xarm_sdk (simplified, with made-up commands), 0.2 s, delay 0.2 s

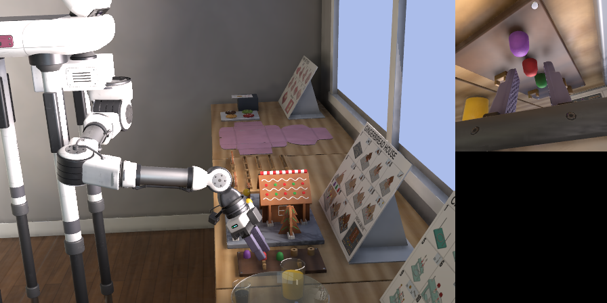R 672 -388 832, 49 -16 -86, 32 95 0, 34. Base. Camera 589 -1731 1529, 0 95 -30, 100 -1 -4
arm.set_servo_cartesian([672.1, -388.3, 832.0, 179.9, 30.9, 161.2])
arm.set_gripper_position(261)
base.move(0.0, 0.0, 0.0)

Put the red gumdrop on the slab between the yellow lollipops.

arm.set_servo_cartesian([672.6, -387.9, 830.7, 180.1, 30.8, 161.2])
arm.set_gripper_position(184)
base.move(0.0, 0.1, 0.0)
